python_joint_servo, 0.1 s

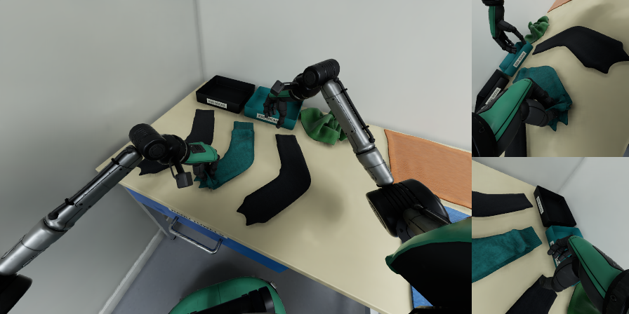R joints 42 39 -13 100 42 -84 8, 589 -289 889, -1 0 -100, 99 17 -1, 50, tips 15 14 125, 21 79 125, 4 80 125, -12 80 122, -28 82 109. L joints 49 26 -52 109 53 -72 -8, 456 -35 818, 3 -1 -100, -38 92 -2, 2, tips 14 -35 125, 21 -52 126, 3 -51 126, -13 -48 122, -28 -49 110. Torso joints 205. Base. Head -15 40. Camera 155 -22 1249, 62 -20 -76, -26 -97 4
right.servo_j([0.726, 0.674, -0.231, 1.752, 0.725, -1.469, 0.147])
right.gripper.move(0.050)
right.move_thumb(0.015, 0.014, 0.125)
right.move_index(0.021, 0.079, 0.125)
right.move_middle(0.004, 0.080, 0.125)
right.move_ring(-0.012, 0.080, 0.122)
right.move_little(-0.028, 0.082, 0.109)
left.servo_j([0.851, 0.460, -0.905, 1.900, 0.924, -1.248, -0.148])
left.gripper.move(0.002)
left.move_thumb(0.014, -0.035, 0.125)
left.move_index(0.021, -0.052, 0.126)
left.move_middle(0.003, -0.051, 0.126)
left.move_ring(-0.013, -0.048, 0.122)
left.move_little(-0.028, -0.049, 0.110)
torso.move(0.205)
base.move(0.000, 0.000, 0.000)
head.move(-0.263, 0.696)

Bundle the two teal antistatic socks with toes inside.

right.move_thumb(0.015, 0.014, 0.124)
right.move_index(0.021, 0.080, 0.125)
right.move_little(-0.027, 0.081, 0.109)
left.servo_j([0.853, 0.456, -0.903, 1.910, 0.910, -1.258, -0.121])
left.gripper.move(0.000)
left.move_thumb(0.021, -0.079, 0.100)
left.move_index(0.018, -0.026, 0.113)
left.move_middle(0.005, -0.039, 0.119)
left.move_ring(-0.013, -0.047, 0.121)
